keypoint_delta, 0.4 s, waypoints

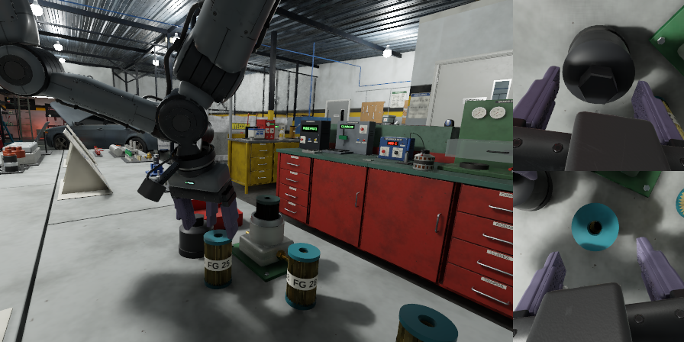R -80 188 444, 12 94 31, 93 0 -36, 81. L -144 235 600, 0 100 0, 91 0 -42, 82. Base. Camera 323, 1 18 98, 100 -3 0

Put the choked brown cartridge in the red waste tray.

R509528526 L535443511494500489507501512 B500500500
